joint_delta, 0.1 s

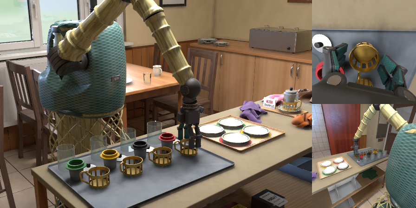R joints 134 -8 6 101 3 -33 -56, 752 -103 60, 0 0 -100, 89 -45 0, 92. Torso joints 620. Base. Camera 1636 -1311 669, -63 72 -29, 75 66 -1

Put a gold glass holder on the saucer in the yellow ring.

R496499499500501505500500 T499 B500500500
